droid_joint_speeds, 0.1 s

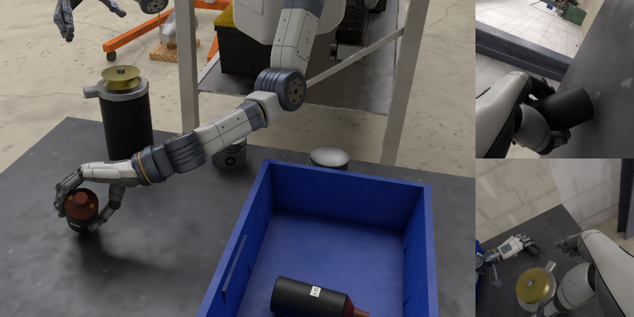R joints 40 29 -22 110 -111 76 -125, 460 -13 285, -20 78 -59, 98 18 -10, 96, tips 15 -12 123, 21 106 124, 4 106 125, -13 107 122, -28 104 102. L joints 25 19 10 60 72 -42 -99, 613 300 51, 64 10 -76, -61 67 -42, 41, tips 16 -20 124, 21 -78 125, 4 -73 126, -12 -69 122, -27 -75 110. Torso joints 727. Camera 709 1032 627, -41 -73 -55, -87 49 0

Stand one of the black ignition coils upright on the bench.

[0.00, 0.00, 0.00, -0.01, 0.00, 0.00, 0.00, 0.00, 0.000, 0.000, 0.000, 0.000, 0.000, 0.000, 0.000, 0.000, 0.000, 0.000, 0.000, 0.000, 0.000, 0.000, 0.000, -0.15, -0.05, -0.28, 0.39, -0.77, 0.30, 0.33, 0.73, 0.000, 0.000, 0.000, 0.000, 0.000, 0.000, 0.000, 0.000, 0.000, 0.000, 0.000, 0.000, 0.000, 0.000, 0.000, 0.000]
